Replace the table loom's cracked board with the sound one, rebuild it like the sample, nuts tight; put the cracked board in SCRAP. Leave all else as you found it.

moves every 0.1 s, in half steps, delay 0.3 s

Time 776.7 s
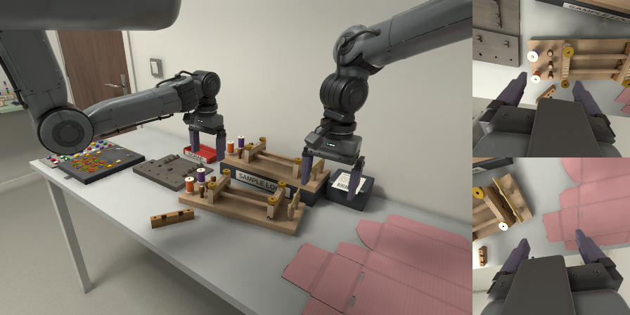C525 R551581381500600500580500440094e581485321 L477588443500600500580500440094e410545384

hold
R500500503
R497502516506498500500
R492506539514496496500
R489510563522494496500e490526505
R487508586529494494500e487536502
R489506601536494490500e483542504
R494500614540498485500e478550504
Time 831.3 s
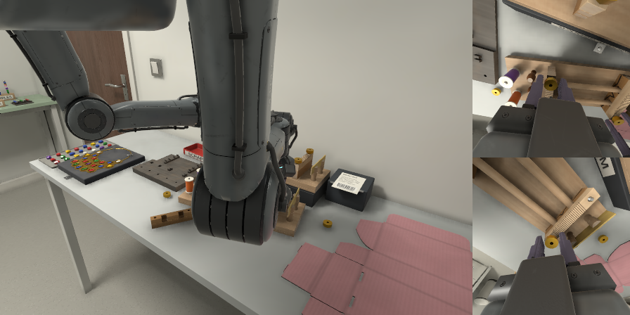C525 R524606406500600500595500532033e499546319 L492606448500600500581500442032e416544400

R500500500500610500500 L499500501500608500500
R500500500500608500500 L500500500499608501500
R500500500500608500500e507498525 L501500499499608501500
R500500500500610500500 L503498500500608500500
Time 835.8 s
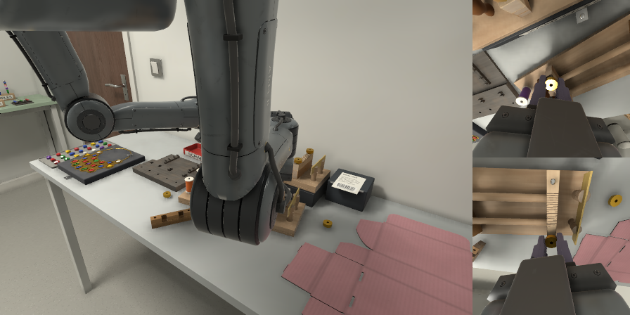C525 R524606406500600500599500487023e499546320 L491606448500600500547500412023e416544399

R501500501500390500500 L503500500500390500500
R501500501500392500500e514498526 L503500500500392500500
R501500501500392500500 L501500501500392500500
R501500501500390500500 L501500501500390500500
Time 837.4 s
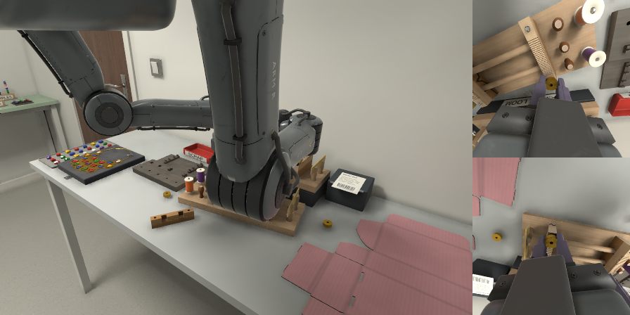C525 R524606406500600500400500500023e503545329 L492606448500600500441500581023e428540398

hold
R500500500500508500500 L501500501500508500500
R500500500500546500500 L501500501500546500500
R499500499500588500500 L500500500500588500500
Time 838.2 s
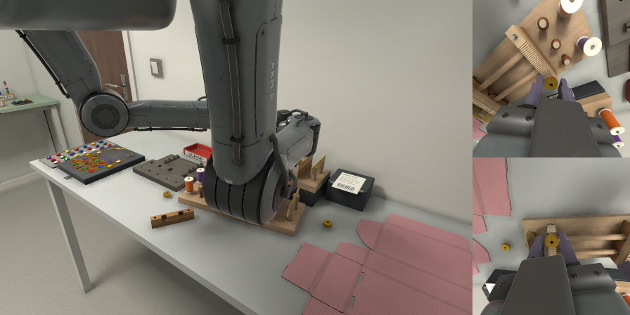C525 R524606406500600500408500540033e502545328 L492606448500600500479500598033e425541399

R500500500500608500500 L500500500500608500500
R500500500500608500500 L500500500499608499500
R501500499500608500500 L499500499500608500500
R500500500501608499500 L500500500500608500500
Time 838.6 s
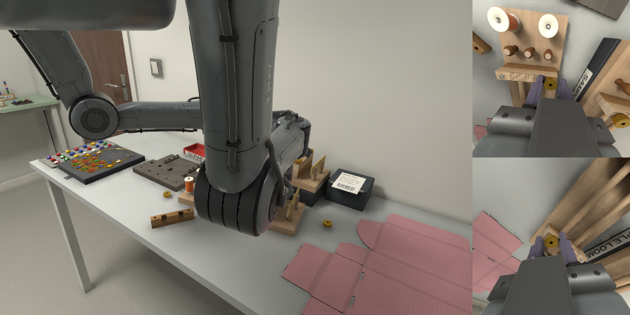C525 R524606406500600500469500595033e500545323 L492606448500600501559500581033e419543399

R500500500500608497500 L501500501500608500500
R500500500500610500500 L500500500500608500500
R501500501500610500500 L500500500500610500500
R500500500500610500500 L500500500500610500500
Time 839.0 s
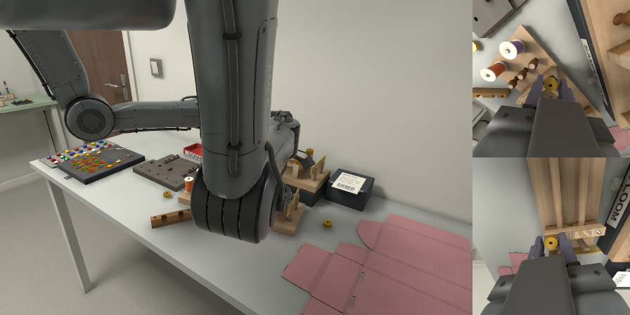C525 R524606406500600500549500587033e499546320 L492606448500600500599500511033e416544399

R500500500500608500500 L500500500500608500500
R500500500500608500500 L500500500500608500500
R500500500500610500500 L500500500499608501500
R500500500500608500500 L501500501500608500500e514494523
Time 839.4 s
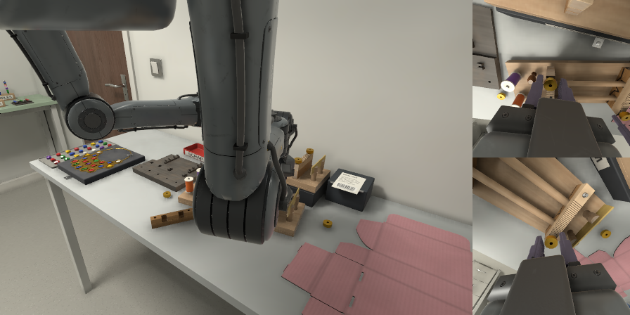C525 R524606406500600500598500521033e499546319 L492606448500600501575500433033e415544400

R500500500500608500500 L500500500500610500500
R500500500500610500500 L497500500500610500500
R500500500500608500500 L500500500500608500500
R500500500500608500500e507496528 L501500501500608500500
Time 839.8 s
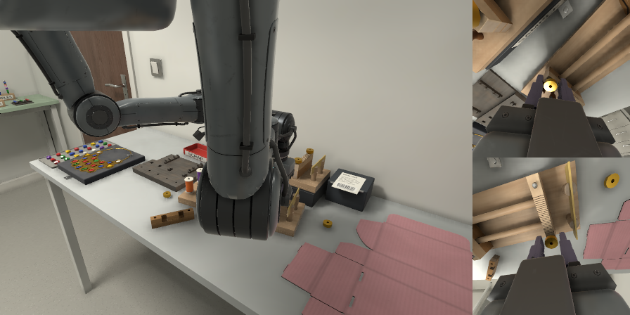C525 R524606406500600500581500442033e500546320 L492606448501600500500500400033e417543403

R500500500500608500500 L500500500499608501500
R501498501500610500500 L500500500499608501500e508488529
R500500500499610499500 L501500499500608500500e504492517
R500500500499608499500e505498515 L500500497500608500500e500498508
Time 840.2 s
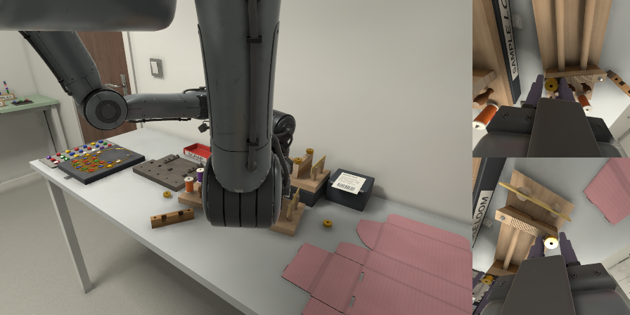C525 R524606406500600500511500401033e501545324 L492606448501600500426501433033e419541410

R500500500500608500500e503500500 L499500501500610500500e501500501
R500500497500608500500e500500497 L500500500500610500500e501500499
R501500499500610500500e499500499 L500500497500610500500e500500500
R500500500500610500500e500500500 L500500500500610500500e500500500
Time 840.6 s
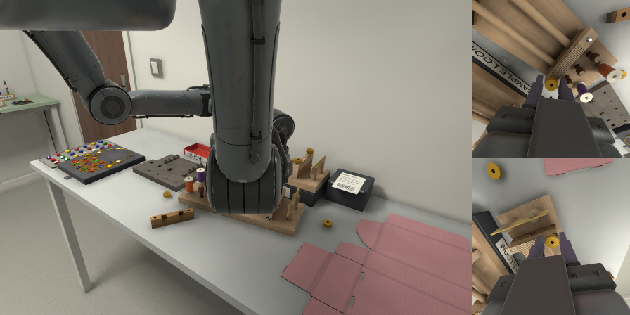C525 R524606406501600500434500425033e501545330 L492606448500600500400500510033e420539415

R500500500500610500500e500502500 L500500500500610500500e500502500
R500500500500602500500e499502499 L500500500500602500500e500502497
R501500499500564500500 L500500500500562500500
L500500500500522500500
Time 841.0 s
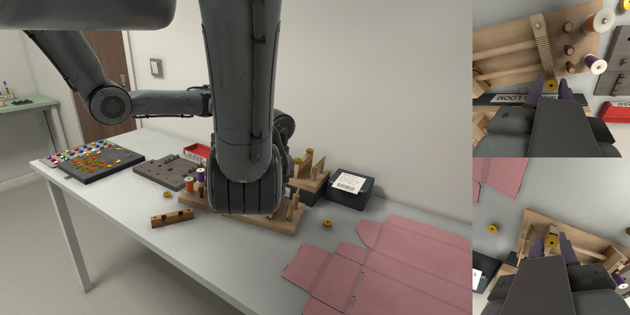C525 R524606406500600500400500499033e501544329 L492606448500600500441500581033e420539415

hold
R499500501500500500467 L500500500500500500467
hold
hold
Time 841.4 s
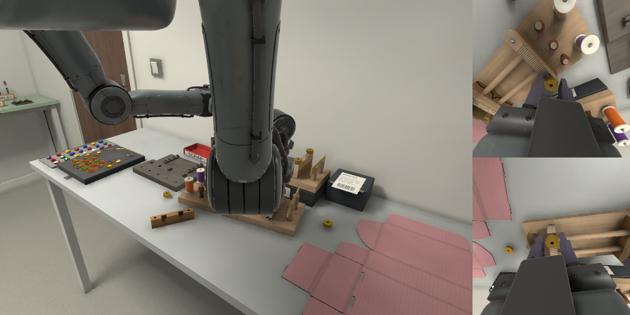C525 R524606406500600500407500537033e501545329 L492606448500600500476500597033e420539415

hold
hold
hold
hold
hold
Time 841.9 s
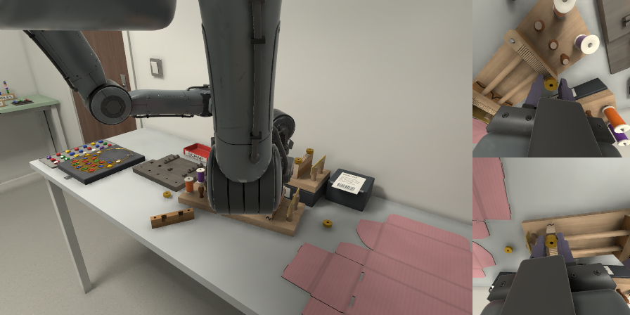C525 R524606406500600500407500537025e501544330 L492606448500600500476500597029e420539415

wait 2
R501500501500452500500 L500500500500452500500
R501500501500406500500 L500500500500406500500
R500500500500392500500 L500500500500392500500
R500500500500390500500 L500500500500390500500
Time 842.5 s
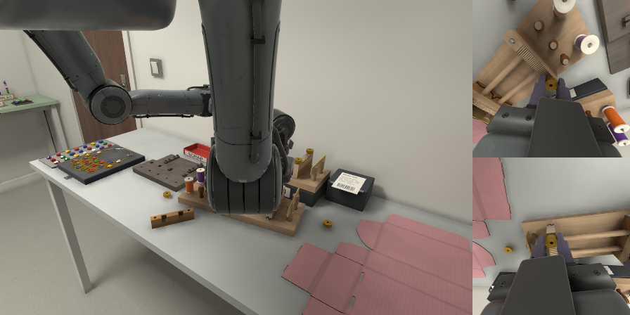C525 R524606406500600500406500533025e501544330 L492606448500600500471500596024e420539415

R500500500500390500500 L500500500500388500500
R501500499500390500500 L500500500500388500500
R501500499500390500500 L500500500500390500500
R501500499500390500500 L500500500500390500500
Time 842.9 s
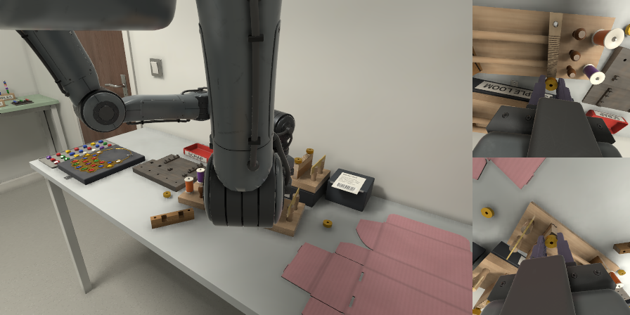C525 R524606406500600500412500453025e501545325 L491606448500600500410500544024e419541408

R501500501500390500500 L499500499500390500500
R501500501500392500500 L499500499500390500500
R503500500500392500500 L499500499500390500500
R503500500500390500500 L499500499500390500500
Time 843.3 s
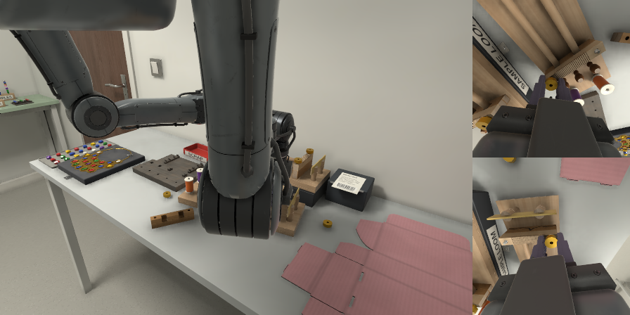C525 R524606406500600500476500403025e500546320 L491606448500600500407500463024e417543402

R503500500500390500500 L499500499500390500500
R503500500500390500500 L499500499500390500500
R503500500499392499500 L499500499500390500500
R501500501499392499500 L499500499500390500500
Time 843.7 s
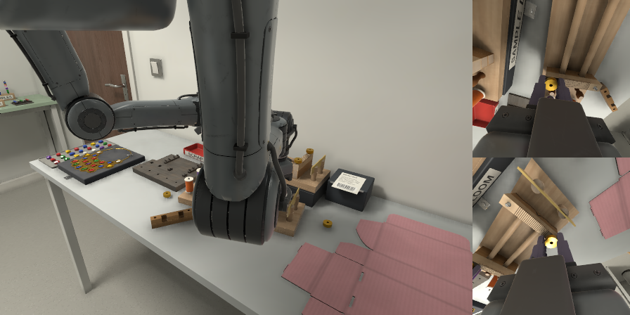C525 R524606406500600500556500417025e499546319 L491606448500600500466500406024e415544400

R501500501500392500500 L499500499500390500500
R503500500500390500500 L499500499500390500500
R503500500499390499500 L501500499500390500500e523496499
R501500501499392499500 L501500499500392500500
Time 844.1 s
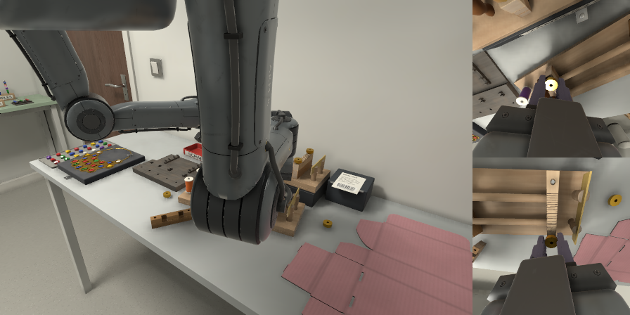C525 R524606406500600500599500486025e499546320 L491606448500600500547500412024e416544399

R501500501500392500500 L501500499500392500500
R501500501500390500500 L501500499500390500500
R501500501500390500500e514496529 L501500499500390500500
R501500501500390500500 L501500499500390500500
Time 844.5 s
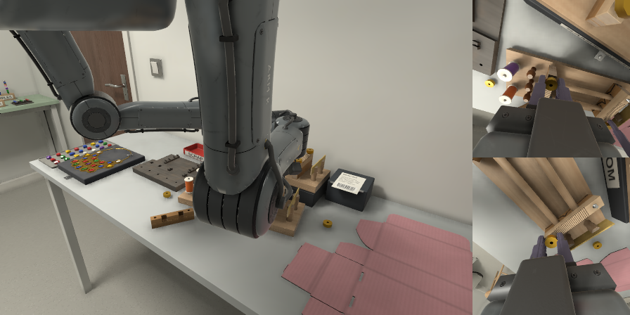C525 R524606406500600500577500564025e499546322 L491606448500600500597500476024e420543399

R501500501500390500500 L500500500500390500500e520494496
R503500500500392500500e508498510 L501500501500390500500e504498498
R501500501500392500500e501500499 L501500501500390500500e500500500
R503500500500390500500e500502497 L501500501500390500500e500502500
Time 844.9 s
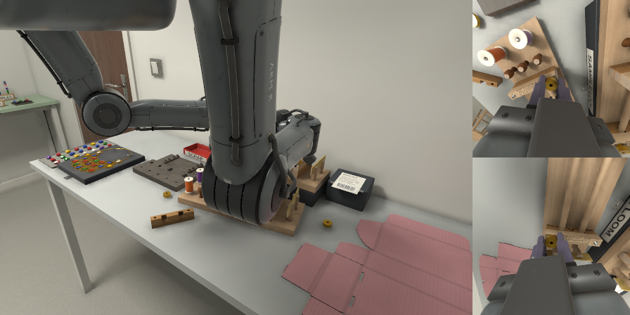C525 R524606406500600500503500600025e502545328 L491606448500600500583500556024e427541398

R503500500500390500500e501502501 L501500501500390500500e504500498
R503500500500390500500e501500501 L501500501500390500500e504500498
R503500500500390500500e501500499 L501500501500390500500e501500499
R503500500500398500510e503500500 L501500501500398500510e501500499
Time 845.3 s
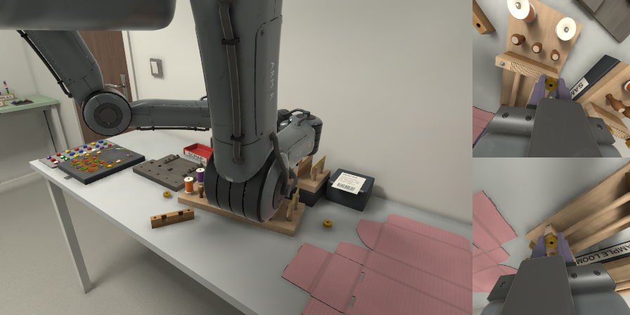C525 R524606406500600500428500569025e503545329 L491606448500600500514500599024e427541398

R503500500500438500508 L501500501500438500508
R503500500500478500500 L501500501500478500500
hold
hold
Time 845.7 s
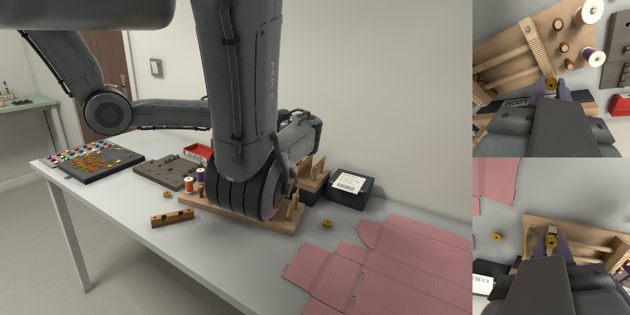C525 R524606406500600500400500500025e503544329 L491606448500600500441500581024e428540398

hold
R499500501500510500500 L499500499500508500500
R499500501500548500500 L500500500501548499500
R499500499500588500500 L500500500500588500500
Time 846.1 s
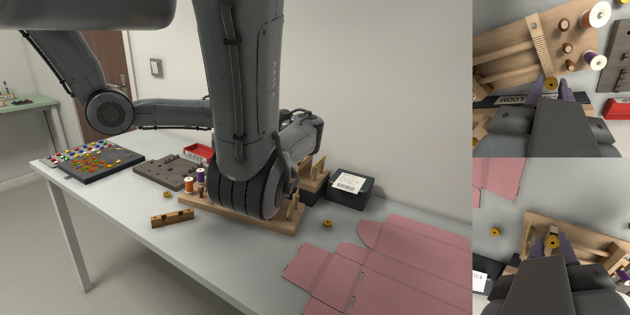C525 R524606406500600500400500495033e503544330 L492606448500600500438500578032e429540398

R499500499500606500500 L499500499500606500500
R500500500501610499500 L500500500500610500500
R500500500501608499500 L500500500500610500500
R500500500500608500500 L500500500500608500500
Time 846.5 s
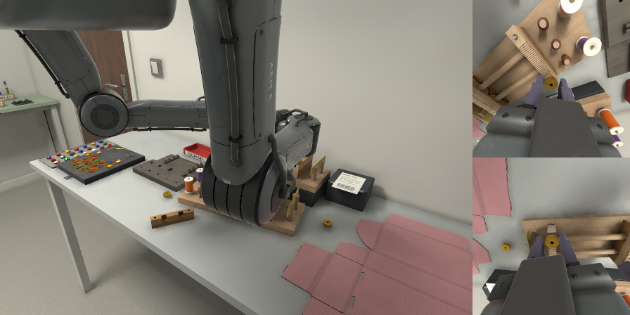C525 R524606406500600500408500540033e502545328 L492606448500600500478500598032e425541399

R500500500500610500500 L499500499499608499500
R500500500500608500500 L500500500499608499500
R500500500500608500500 L500500500500608500500
R500500500501610499500 L500500500501608499500
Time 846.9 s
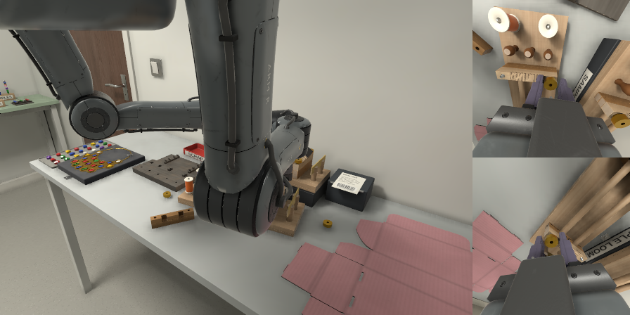C525 R524606406500600500469500595033e500545323 L492606448500600500559500581032e419543399

R500500500501608499500 L500500500499608499500
R500500500500608500500 L500500500500608500500
R501500501500610500500 L501500501500610500500
R500500500500610500500 L499500501500610500500
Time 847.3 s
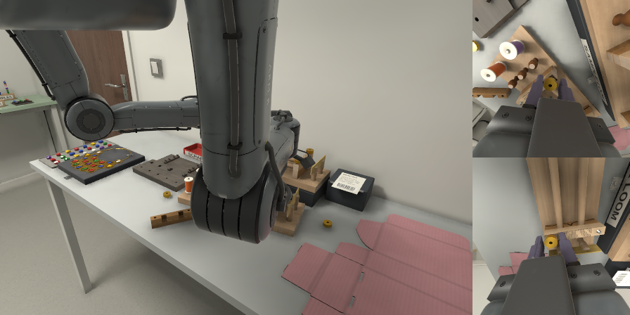C525 R524606406500600500550500587033e499546320 L491606448500600500599500511032e416544399

R500500500500608500500 L500500500500608500500
R500500500500608500500 L500500500500608500500
R501500501500608500500 L500500500500608500500
R500500500500608500500 L500500500500608500500
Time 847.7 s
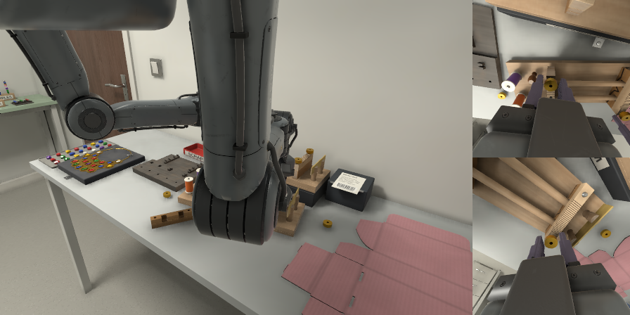C525 R524606406500600500598500521033e499546319 L491606448500600500574500433032e415544400

R500500500500610500500 L500500500500610500500e514494523
R500500500500610500500 L500500500500610500500
R500500500500608500500 L500498500500608500500
R500500500500608500500e507496528 L501500499499608501500
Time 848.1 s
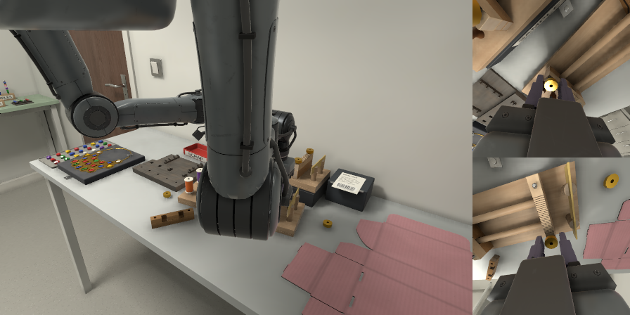C525 R524606406500600500581500442033e500546320 L491606448500600500501500400032e416543402

R500500500500608500500 L501500499499608501500
R500498503500608500500 L500500503500608500500
R500500500500610500500 L499500501500608500500e502492521
R500500500500610500500e502496515 L499500499500608500500e501498501
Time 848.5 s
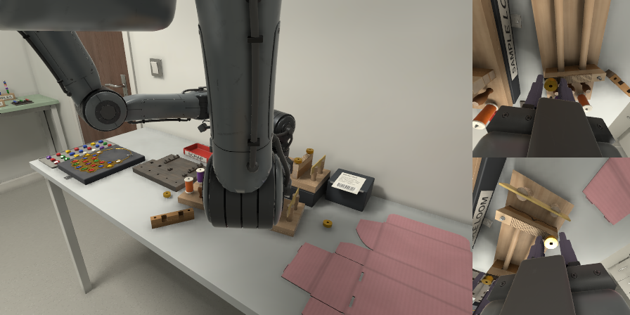C525 R524606406500600500511500401033e501545324 L492606448500600500426500433032e419541409

R500502497499608501500e504500501 L501500496500610500500e501500496
R503500497500608500500e503500497 L501500499500610500500e501500499
R501500501500610500500e501500499 L500500500500608500500e501500499
R499500501500610500500e501500501 L499500501500610500500e499500499
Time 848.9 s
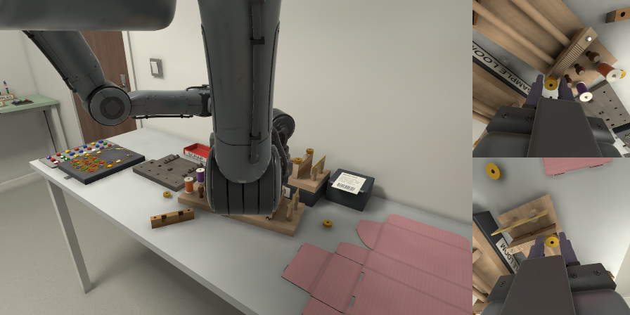C525 R524606406500600500433500425033e501545329 L491606448500600500400500510032e420539414

R499500499500610500500e501500501 L500500500500610500500e499500499
R501500499500602500500e501500499 L501500499500602500500e499500499
R500500500500562500500 L500500500500564500500
R500500500500522500500
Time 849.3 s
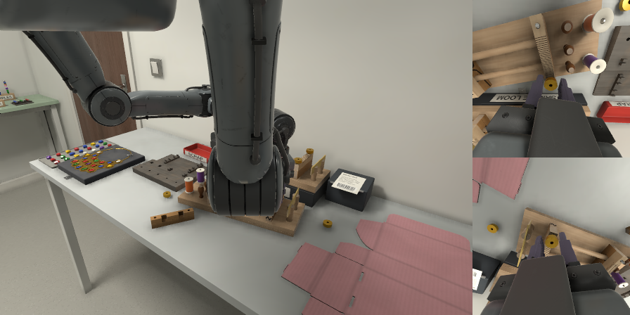C525 R524606406500600500400500499033e502545329 L491606448500600500441500581032e420540414

hold
R500500500500500500467 L500500500500500500467
hold
hold
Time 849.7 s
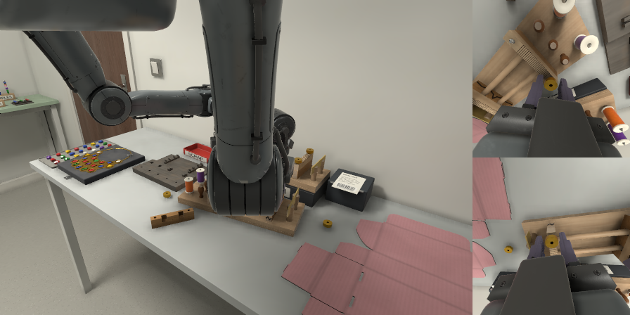C525 R524606406500600500407500537033e502545329 L491606448500600500475500597032e420539414

hold
hold
hold
hold
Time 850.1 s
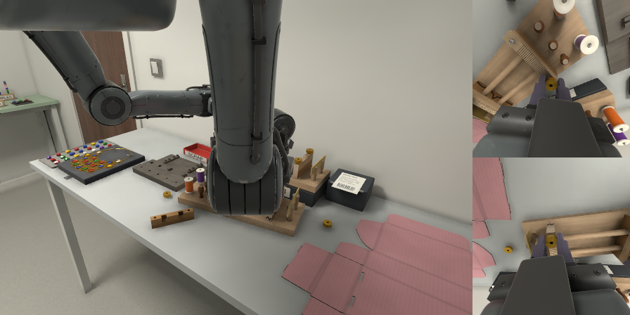C525 R524606406500600500407500537023e502545330 L491606448500600500476500597023e420539414

hold
R501500499500452500500 L500500500500452500500
R501500499500406500500 L500500500500406500500
R501500499500392500500 L500500500500392500500
R501500499500390500500 L500500500500390500500
R501500499500388500500 L500500500500390500500
R501500499500388500500 L500500500500390500500
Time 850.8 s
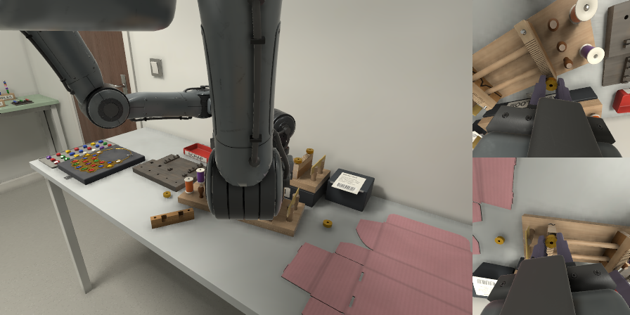C525 R524606406500600500400500503023e501545327 L491606448500600500444500583023e420541410

R501500499500388500500 L500500500500390500500
R501500499500390500500 L500500500500392500500
R501500499500390500500 L500500500500392500500
R501500499500388500500 L500500500499392499500
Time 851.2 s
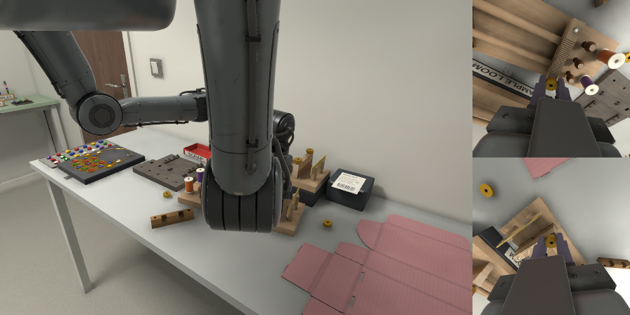C525 R524606406500600500430500428023e501546322 L491606448500600500401500513023e417543404

R503500500500388500500 L500500500500390500500
R503500500500390500500 L500500500500390500500
R503500500500390500500 L500500500500390500500
R503500500500388500500 L500500500500392500500
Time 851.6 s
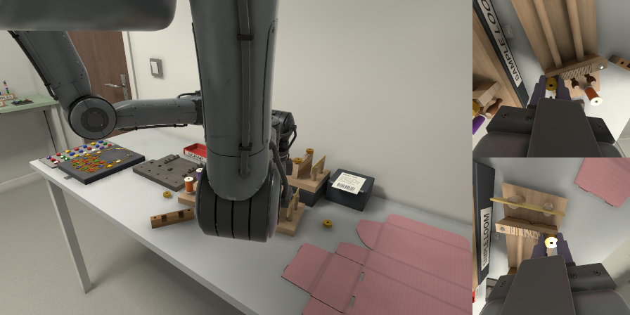C525 R524606406500600500507500400023e500546320 L491606448500600500423500436023e416544400

R503500500500388500500 L500500500500392500500
R503500500500390500500 L500500500500392500500
R503500500500390500500 L500500500499390499500
R503500500500388500500 L500500500499390499500e520496499
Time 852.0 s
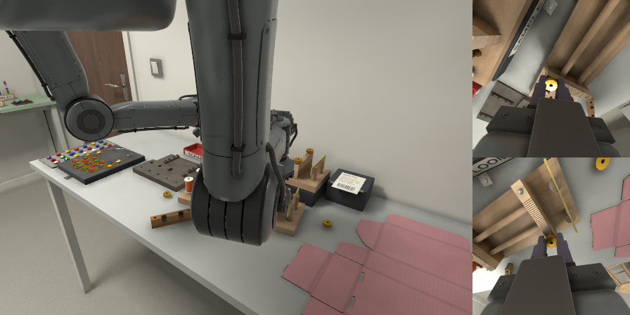C525 R524606406500600500579500438023e499546319 L491606448500600500497500400023e415544399

R503500500500388500500 L500500500500392500500
R503500500500390500500 L500500500500392500500
R503500500500390500500 L500500500500390500500
R503500500500388500500e513496525 L500500500500390500500
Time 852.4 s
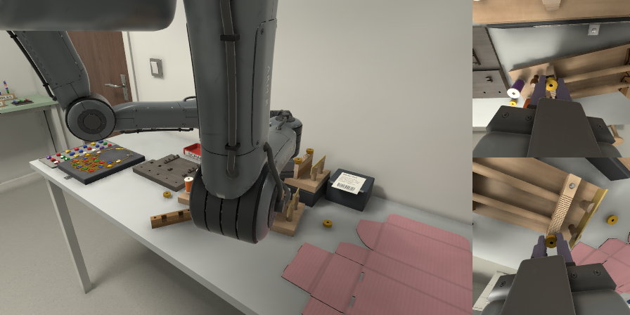C525 R524606406500600500599500517023e499546321 L491606448500600500572500431023e418543399

R503500500500388500500 L500500500500392500500
R503500500500390500500 L500500500500392500500
R503500500500390500500 L500500500500390500500e520496496
R503500500500388500500e509498511 L501500501500390500500e504500498
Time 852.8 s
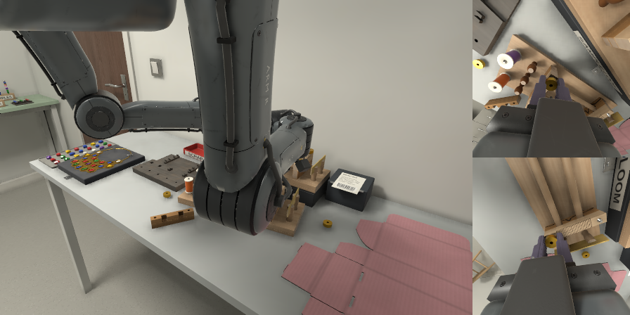C525 R524606406500600500553500585023e500545325 L491606448500600500600500508023e423542399

R503500500501388499500e504500498 L501500501500392500500e503500497
R500500500501390499500e501502496 L500500500500392500500e504500498
R500500500499390499500e500500500 L501500499500390500500e501500499
R500500500499390499500e501500501 L500500500500390500500e499500499
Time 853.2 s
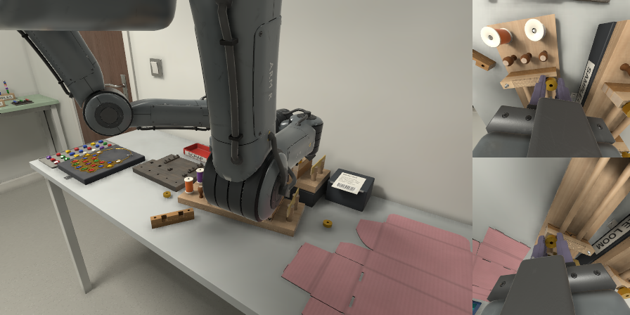C525 R524606406500600500472500596023e502545329 L491606448500600500561500579023e428540398

R500500500500390500500e500500500 L500500500500390500500e499500499
R500500500500398500500e499500501 L500500500500398500500e497502500
R500496500500436500500 L500496500500438500500
R501494499 L500494500500478500500
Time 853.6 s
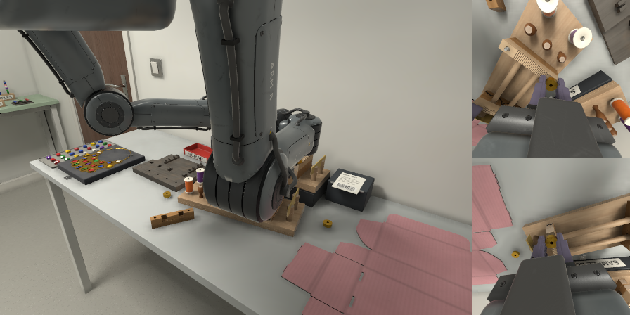C525 R524606406501600500410501544023e502545329 L491606448500600500482500598023e428540398

R503492500 L503492500
R500492500 L501492499
R499494501
L499498501
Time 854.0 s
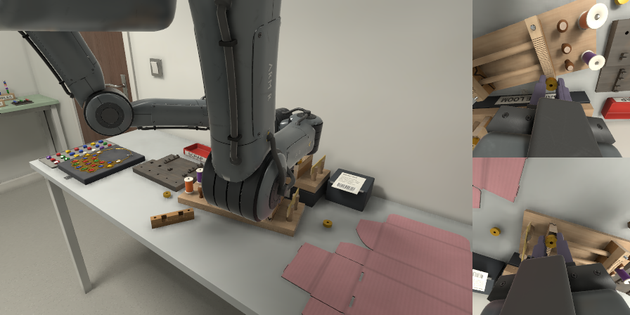C525 R524605406500600500400500496023e501545330 L491605448500600500438500578023e428540399

hold
hold
hold
R500494500500514500500 L500494500500510500500
